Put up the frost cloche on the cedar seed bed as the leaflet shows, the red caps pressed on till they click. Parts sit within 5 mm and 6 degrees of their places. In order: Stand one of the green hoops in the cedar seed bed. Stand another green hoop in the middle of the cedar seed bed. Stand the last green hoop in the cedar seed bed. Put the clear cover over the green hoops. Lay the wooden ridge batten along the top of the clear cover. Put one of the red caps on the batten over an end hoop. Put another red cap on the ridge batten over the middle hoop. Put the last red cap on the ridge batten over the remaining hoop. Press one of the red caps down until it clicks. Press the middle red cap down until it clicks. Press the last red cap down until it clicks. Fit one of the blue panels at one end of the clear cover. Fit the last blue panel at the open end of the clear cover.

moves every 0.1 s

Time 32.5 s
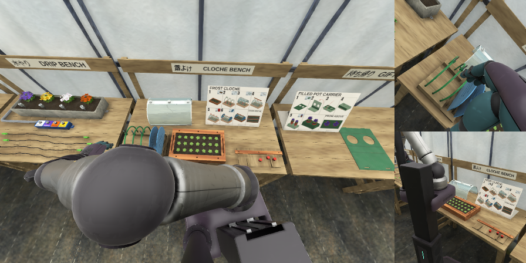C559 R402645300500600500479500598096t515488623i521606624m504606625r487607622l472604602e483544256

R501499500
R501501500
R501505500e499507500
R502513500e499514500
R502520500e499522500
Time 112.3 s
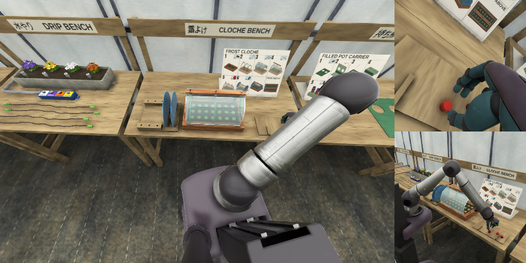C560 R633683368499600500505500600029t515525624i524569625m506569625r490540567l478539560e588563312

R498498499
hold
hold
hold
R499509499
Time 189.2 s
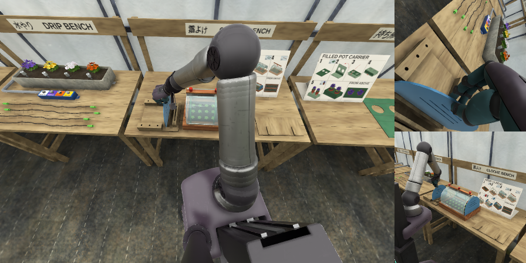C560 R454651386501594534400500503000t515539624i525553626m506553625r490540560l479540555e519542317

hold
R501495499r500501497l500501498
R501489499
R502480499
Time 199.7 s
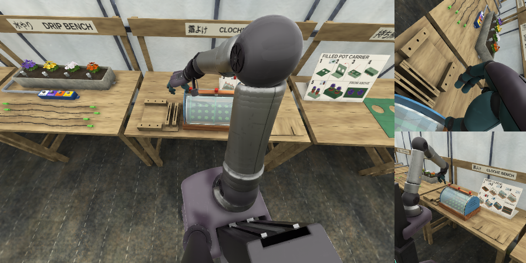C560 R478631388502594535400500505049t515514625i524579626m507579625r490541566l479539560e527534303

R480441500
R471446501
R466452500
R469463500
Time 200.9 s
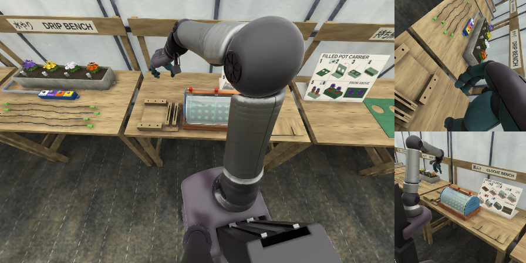C560 R464609389502594534400500505050t515514625i524579626m507579625r490541566l479539560e523532296

hold
hold
hold
hold
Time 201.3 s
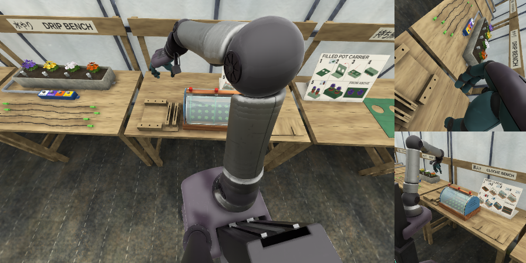C560 R464609389502594534400500505050t515514625i524579626m507579625r490541566l479539560e523532296

hold
hold
hold
hold
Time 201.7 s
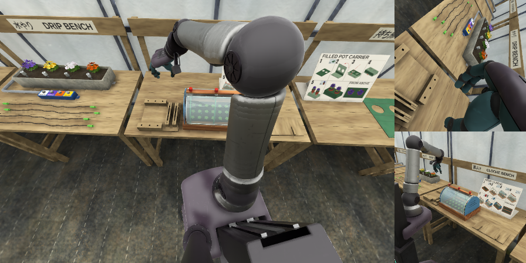C560 R464609389502594534400500505050t515514625i524579626m507579625r490541566l479539560e523532296

hold
hold
hold
hold
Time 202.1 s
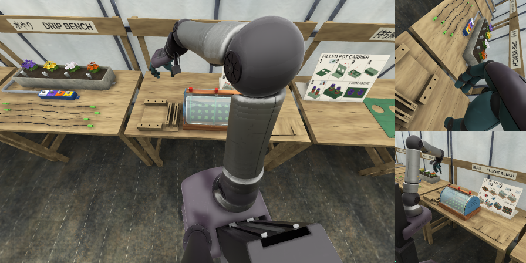C560 R464609389502594534400500505050t515514625i524579626m507579625r490541566l479539560e523532296

done
